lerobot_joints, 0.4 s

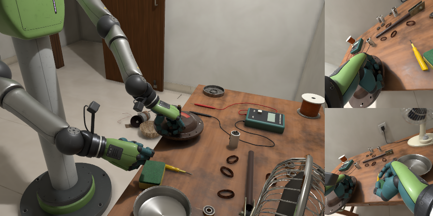R joints 45 17 -32 34 110 -40 -20, 731 -153 821, 8 86 -51, 100 -7 3, 5, tips 18 33 107, 18 61 108, 6 44 74, -10 40 66, -22 39 59. L joints 60 -12 -77 21 15 -58 86, 717 17 764, 8 4 -100, -86 -49 -9, 7, tips 17 -31 106, 18 -63 108, 7 -43 73, -10 -41 65, -22 -39 59. Camera 1103 -649 1318, -47 73 -50, 84 54 1
{"right_j1.pos": 45.0, "right_j2.pos": 17.4, "right_j3.pos": -31.9, "right_j4.pos": 33.8, "right_j5.pos": 109.7, "right_j6.pos": -40.1, "right_j7.pos": -20.1, "right_grip.pos": 5, "right_thumb_x.pos": 17.6, "right_thumb_y.pos": 32.7, "right_thumb_z.pos": 106.8, "right_index_x.pos": 17.9, "right_index_y.pos": 61.0, "right_index_z.pos": 107.9, "right_middle_x.pos": 6.4, "right_middle_y.pos": 43.6, "right_middle_z.pos": 74.0, "right_ring_x.pos": -10.2, "right_ring_y.pos": 40.5, "right_ring_z.pos": 65.5, "right_little_x.pos": -21.8, "right_little_y.pos": 39.1, "right_little_z.pos": 59.3, "left_j1.pos": 59.7, "left_j2.pos": -12.4, "left_j3.pos": -76.6, "left_j4.pos": 20.7, "left_j5.pos": 14.9, "left_j6.pos": -58.0, "left_j7.pos": 86.0, "left_grip.pos": 8, "left_thumb_x.pos": 17.1, "left_thumb_y.pos": -30.7, "left_thumb_z.pos": 105.8, "left_index_x.pos": 17.7, "left_index_y.pos": -63.2, "left_index_z.pos": 107.7, "left_middle_x.pos": 6.7, "left_middle_y.pos": -43.1, "left_middle_z.pos": 73.5, "left_ring_x.pos": -9.6, "left_ring_y.pos": -41.2, "left_ring_z.pos": 64.7, "left_little_x.pos": -21.9, "left_little_y.pos": -39.4, "left_little_z.pos": 58.7}

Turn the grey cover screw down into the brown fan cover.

{"right_j1.pos": 45.0, "right_j2.pos": 17.4, "right_j3.pos": -31.9, "right_j4.pos": 33.8, "right_j5.pos": 109.7, "right_j6.pos": -40.1, "right_j7.pos": -20.1, "right_grip.pos": 5, "right_thumb_x.pos": 17.7, "right_thumb_y.pos": 31.8, "right_thumb_z.pos": 106.8, "right_index_x.pos": 18.0, "right_index_y.pos": 61.4, "right_index_z.pos": 107.8, "right_middle_x.pos": 6.3, "right_middle_y.pos": 43.6, "right_middle_z.pos": 73.7, "right_ring_x.pos": -10.2, "right_ring_y.pos": 40.5, "right_ring_z.pos": 65.7, "right_little_x.pos": -21.6, "right_little_y.pos": 39.0, "right_little_z.pos": 59.2, "left_j1.pos": 59.9, "left_j2.pos": -12.8, "left_j3.pos": -76.5, "left_j4.pos": 20.1, "left_j5.pos": 14.8, "left_j6.pos": -58.3, "left_j7.pos": 86.3, "left_grip.pos": 2, "left_thumb_x.pos": 18.1, "left_thumb_y.pos": -34.6, "left_thumb_z.pos": 105.8, "left_index_x.pos": 18.7, "left_index_y.pos": -58.2, "left_index_z.pos": 107.7, "left_middle_x.pos": 6.7, "left_middle_y.pos": -43.2, "left_middle_z.pos": 73.7, "left_ring_x.pos": -9.6, "left_ring_y.pos": -40.2, "left_ring_z.pos": 65.7, "left_little_x.pos": -20.8, "left_little_y.pos": -39.4, "left_little_z.pos": 59.1}
